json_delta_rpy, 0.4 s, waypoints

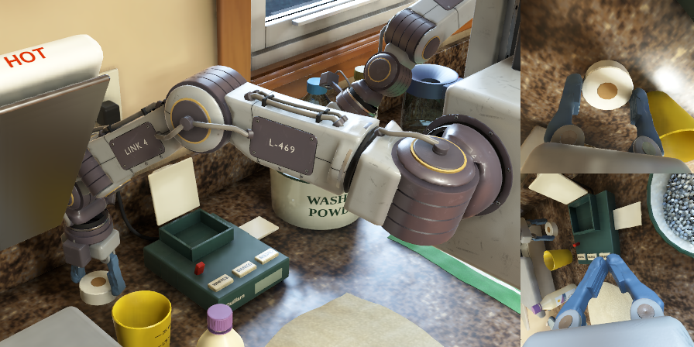R 407 -21 194, 41 49 -76, 12 -86 -49, 0. L 506 347 72, 4 -6 -100, -93 -37 -1, 57. Base. Camera -317 814 784, 62 -61 -50, -70 -72 1

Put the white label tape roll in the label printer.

{"right": {"position": {"x": -0.1, "y": -0.2, "z": 0.0}, "grip": 0.01}, "left": {"position": {"x": -13.2, "y": -160.7, "z": 56.7}, "rotation": {"roll": 0.1, "pitch": 0.4, "yaw": 20.3}, "grip": 0.66}, "base": {"forward": 0.0, "left": -0.1, "turn_left": 0.0}}
